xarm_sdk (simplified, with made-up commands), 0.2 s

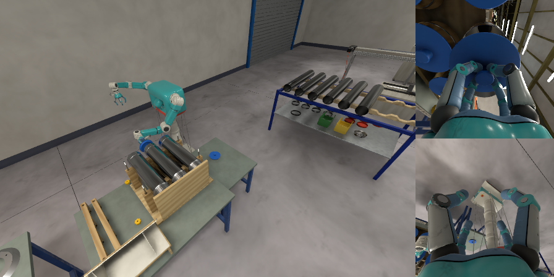R 390 -397 527, -3 5 -100, -99 13 4, 76, tips 0 -44 123, 44 0 123, 0 44 123, -44 0 123. L 498 354 401, 6 100 0, -71 5 70, 19, tips 0 14 123, 14 0 123, 0 -19 123, -18 0 123. Base. Camera 864 1670 1464, -50 -58 -64, -73 68 -4
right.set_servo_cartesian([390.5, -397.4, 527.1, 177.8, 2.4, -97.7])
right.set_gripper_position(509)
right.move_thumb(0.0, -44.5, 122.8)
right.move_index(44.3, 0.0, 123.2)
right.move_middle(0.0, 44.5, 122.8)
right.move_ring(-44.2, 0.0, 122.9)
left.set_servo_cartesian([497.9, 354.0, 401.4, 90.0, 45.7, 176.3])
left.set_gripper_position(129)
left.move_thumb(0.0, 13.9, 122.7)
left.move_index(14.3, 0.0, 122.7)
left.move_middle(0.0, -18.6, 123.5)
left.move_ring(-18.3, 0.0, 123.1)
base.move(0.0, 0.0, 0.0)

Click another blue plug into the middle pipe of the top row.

right.set_servo_cartesian([390.7, -397.4, 527.0, 177.9, 2.4, -97.7])
right.set_gripper_position(512)
right.move_thumb(0.0, -45.1, 122.7)
right.move_index(45.1, 0.0, 123.1)
right.move_middle(0.0, 44.7, 122.9)
right.move_ring(-44.4, 0.0, 122.9)
left.set_servo_cartesian([495.3, 372.4, 402.6, 85.6, 45.5, 174.2])
left.set_gripper_position(26)
left.move_thumb(-1.0, -1.3, 114.4)
left.move_index(-3.7, -6.0, 112.7)
left.move_middle(-4.0, 15.4, 98.5)
left.move_ring(12.6, -5.0, 102.1)
